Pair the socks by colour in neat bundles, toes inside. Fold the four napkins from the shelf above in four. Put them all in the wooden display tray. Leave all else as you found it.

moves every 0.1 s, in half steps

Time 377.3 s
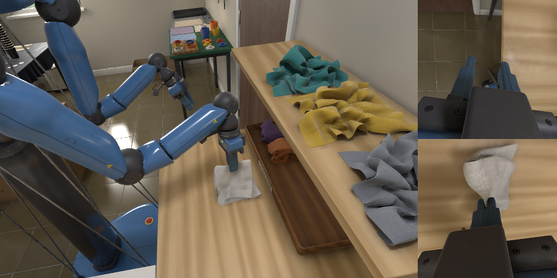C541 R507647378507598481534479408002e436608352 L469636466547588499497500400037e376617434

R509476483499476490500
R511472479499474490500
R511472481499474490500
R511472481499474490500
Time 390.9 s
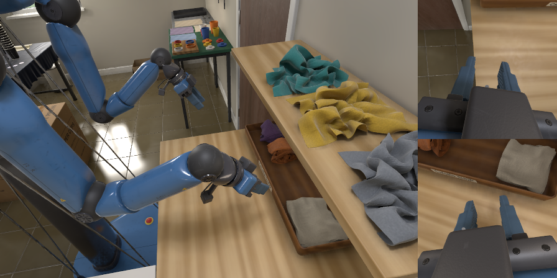C541 R522629349557575533554497416037e416616331 L482623446555583495491500400037e383618438

R473470520512506502500 L533466452497504493500
R487462522504506501500 L533466452499504494500
R493460523502506500500 L533468452499504492500
R493460523502506500500 L533468452499504494500
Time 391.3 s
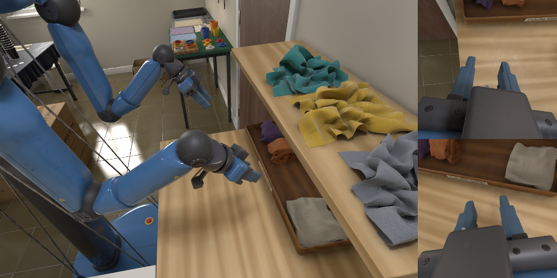C541 R518621354558574533549500413037e414617332 L489616436559580493489500401037e391618439

R493458523500506500500 L533466452499506494500
R493458521500506500500 L533468452499506492500
R493458521500506500500 L531468452499504492500
R493458523500506500500 L531466454499504494500
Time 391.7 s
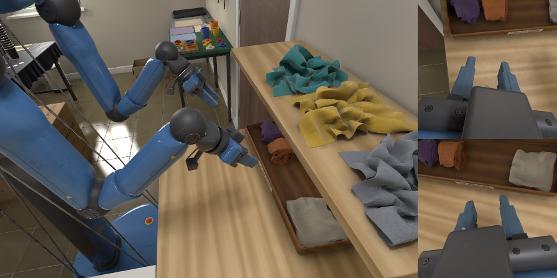C541 R517612359560574530545500411037e417616333 L497608425563577490485500401037e399617437

R493458523500506500500 L533466454497504493500
R493458523500506500500 L533468452497504492500
R493458523500506500500 L533466452499506492500
R491460523500506500500 L533466452499506494500
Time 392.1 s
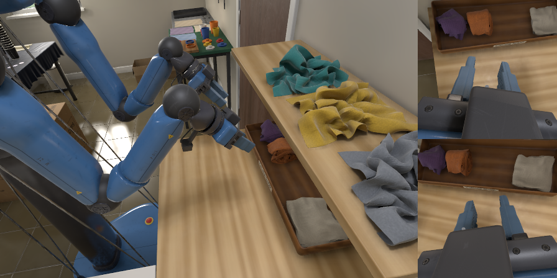C541 R515603364561574527540500409037e422615336 L504601414567574487481500402037e408615434

R491458523500506500500 L533466452499504494500
R493462521500506500500 L529470456499504494500
R496476512 L518480472
R497492504 L505494493500500498500
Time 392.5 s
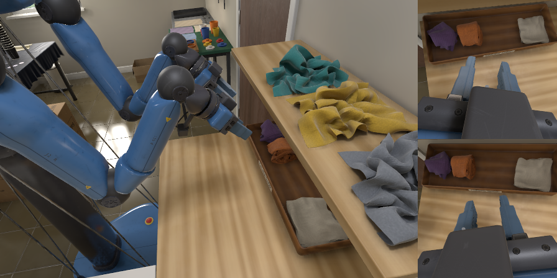C541 R514596367562574525537500407037e427613339 L510596407569571485479500402037e416612430

L498500500500500498500
hold
L500498502
R502494500e502492500 L500492502e502494500
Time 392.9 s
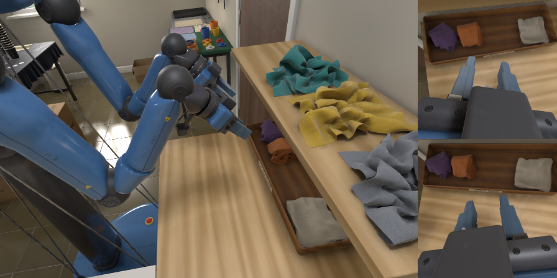C541 R513596367562574525537500407037e427613339 L509596407569571485479500402037e416612430

R502482500e502482500 L500482500e500482500
R500468500e500468500 L500470500e500468500
R498458500e502460500 L498458500e502460500
R498448500e508456501 L498448500e508456497
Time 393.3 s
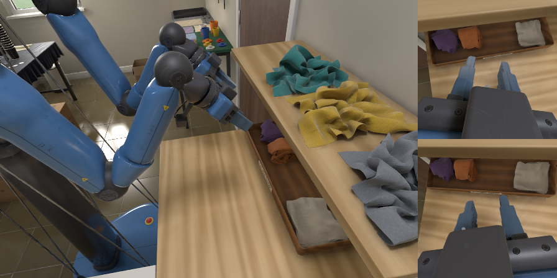C541 R514589367562574525537500407037e428607339 L509589407569571485479500402037e416606430

R498450500e508456501 L500450500e506456499
R500458500e502458500 L500458500e502458500
R500462500e500460500 L500462500e500460500
R500460500e500460500 L500460500e500460500
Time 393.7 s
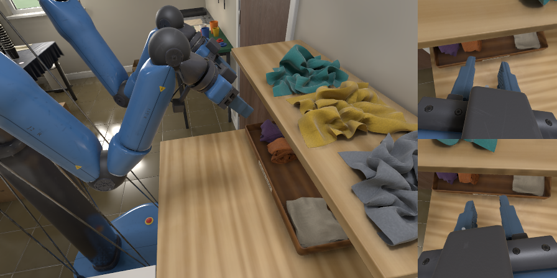C541 R514578367562574525537500407037e429598339 L509578407569571485479500402037e417597430

R498460500e500460500 L500458500e500460500
R498460500e500460500 L500460500e500460500
R500460500e500460500 L500460500e500460500
R500462500e498460500 L500462500e498460500
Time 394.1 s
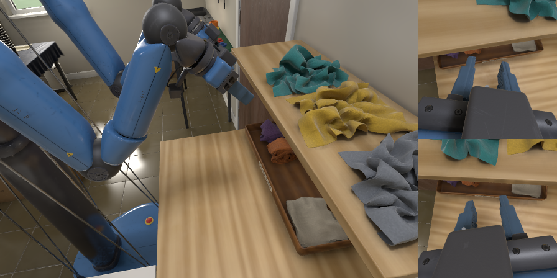C541 R514569367562574525537500407037e429589339 L509569407569571485479500402037e417587430

R500462500e498460500 L500462500e498460500
R500460500e500460500 L500460500e500460500
R500460500e500460500 L498460500e500460500
R498464500e498462500 L498464500e498462502
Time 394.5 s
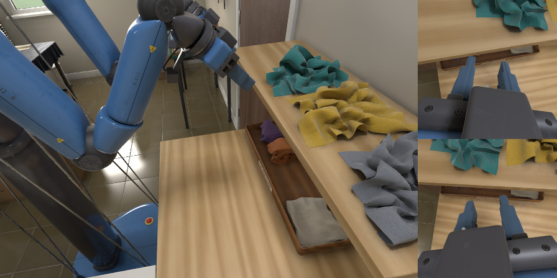C541 R514560367562574525537500407037e429580339 L509560407569571485479500402037e417579430

R498472500e490464497 L500472500e492464503
R500484500e490476497 L500484500e492476503
R500496500
hold
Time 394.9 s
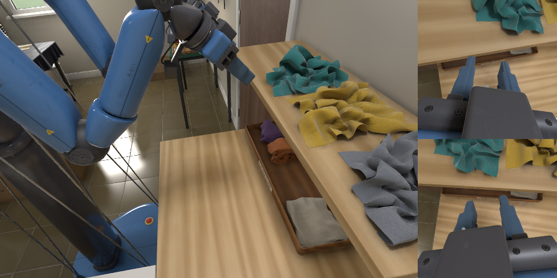C541 R513558367562574525537500407037e427575339 L509558407569571485479500402037e415573430

hold
hold
hold
R516500504 L523500497
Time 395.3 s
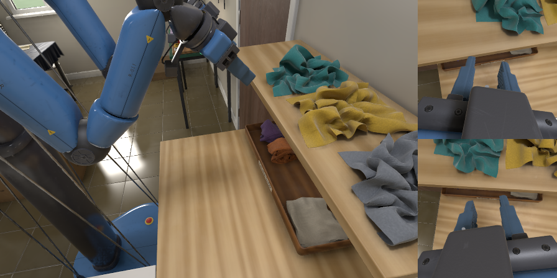C541 R514558367562574525537500407037e427575339 L510558407569571485479500402037e415574430

R531504511 L549502497
R539508512 L559504496
R539508512 L559504494
R539506512 L557504494
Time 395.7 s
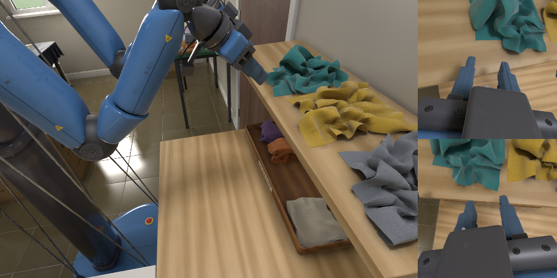C541 R523560370562574525537500407037e431573340 L523559406569571485479500402037e423570429

R537506511 L555502494
R533504511 L555502496
R531504511 L551502497
R519502507 L531500498
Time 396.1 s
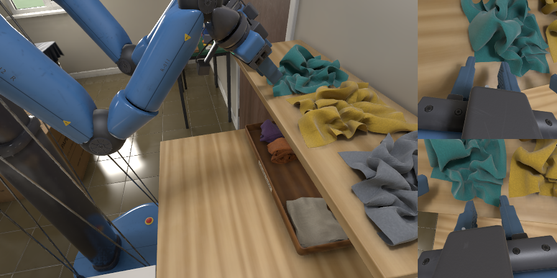C541 R530561372562574525537500407037e436571342 L535560405569571485479500402037e431566428

R506500501
hold
hold
hold
